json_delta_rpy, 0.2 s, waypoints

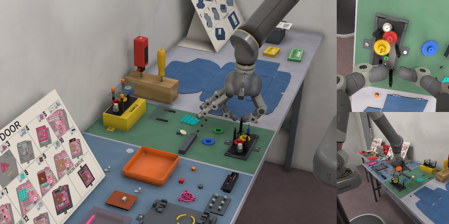R 449 -87 95, 1 0 -100, 97 24 1, 14, tips 0 -19 158, 30 125 157, 0 18 160, -30 124 157. Base. Camera -36 1360 1002, 39 -77 -50, -89 -46 1

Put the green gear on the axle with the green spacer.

{"arm": {"position": {"x": 25.9, "y": -14.3, "z": -9.1}, "rotation": {"roll": -0.3, "pitch": 0.4, "yaw": -19.0}, "thumb": {"thumb_x": 0.0, "thumb_y": -0.5, "thumb_z": 0.1}, "index": {"index_x": 0.0, "index_y": -0.8, "index_z": 0.7}, "middle": {"middle_x": 0.0, "middle_y": 0.1, "middle_z": -0.1}, "ring": {"ring_x": 0.0, "ring_y": -0.1, "ring_z": 0.2}}, "base": {"forward": -0.2, "left": -0.1, "turn_left": 0.0}}
